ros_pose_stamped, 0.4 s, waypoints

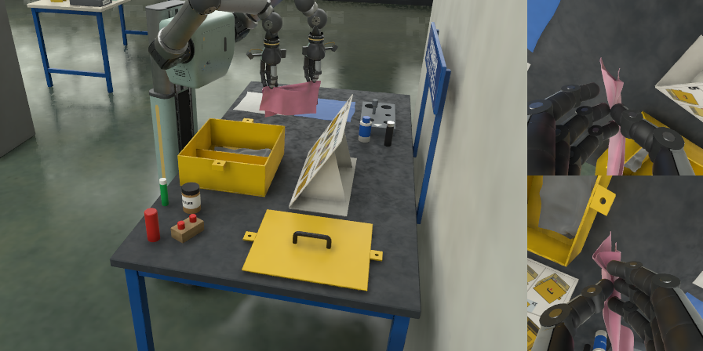R 419 -35 259, -1 -1 -100, -75 66 0, 0, tips 0 -11 145, 23 1 145, 0 6 148, -23 -3 145. L 540 104 263, 1 0 -100, 75 -67 1, 0, tips 0 4 144, 23 -25 146, 0 -13 146, -23 -1 145. Base. Camera 1355 -1673 912, -44 75 -49, 86 51 1
right_pose: {position: {x: 0.4190, y: -0.0349, z: 0.2595}, orientation: {x: 0.411, y: -0.912, z: 0.002, w: 0.005}}
right_gripper: {position: 0.0000}
right_thumb: {thumb_x: 0.0000, thumb_y: -0.0108, thumb_z: 0.1450}
right_index: {index_x: 0.0230, index_y: 0.0010, index_z: 0.1449}
right_middle: {middle_x: 0.0000, middle_y: 0.0062, middle_z: 0.1484}
right_ring: {ring_x: -0.0230, ring_y: -0.0028, ring_z: 0.1451}
left_pose: {position: {x: 0.5400, y: 0.1045, z: 0.2629}, orientation: {x: 0.913, y: 0.408, z: 0.002, w: 0.002}}
left_gripper: {position: 0.0000}
left_thumb: {thumb_x: 0.0000, thumb_y: 0.0042, thumb_z: 0.1438}
left_index: {index_x: 0.0230, index_y: -0.0251, index_z: 0.1458}
left_middle: {middle_x: 0.0000, middle_y: -0.0132, middle_z: 0.1465}
left_ring: {ring_x: -0.0230, ring_y: -0.0012, ring_z: 0.1449}
base: {forward: 0.0000, left: 0.0000, turn_left: 0.000}

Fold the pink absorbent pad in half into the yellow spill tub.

right_pose: {position: {x: 0.4186, y: -0.0351, z: 0.2596}, orientation: {x: 0.411, y: -0.912, z: 0.002, w: 0.004}}
right_gripper: {position: 0.0004}
right_thumb: {thumb_x: 0.0000, thumb_y: -0.0033, thumb_z: 0.1418}
right_index: {index_x: 0.0230, index_y: 0.0002, index_z: 0.1450}
right_middle: {middle_x: 0.0000, middle_y: -0.0026, middle_z: 0.1447}
right_ring: {ring_x: -0.0230, ring_y: -0.0023, ring_z: 0.1445}
left_pose: {position: {x: 0.5396, y: 0.1041, z: 0.2634}, orientation: {x: 0.913, y: 0.408, z: 0.003, w: 0.002}}
left_thumb: {thumb_x: 0.0000, thumb_y: -0.0006, thumb_z: 0.1413}
left_index: {index_x: 0.0230, index_y: -0.0247, index_z: 0.1457}
left_middle: {middle_x: 0.0000, middle_y: -0.0087, middle_z: 0.1449}
left_ring: {ring_x: -0.0230, ring_y: -0.0009, ring_z: 0.1447}
base: {forward: -0.0133, left: -0.0020, turn_left: -0.239}
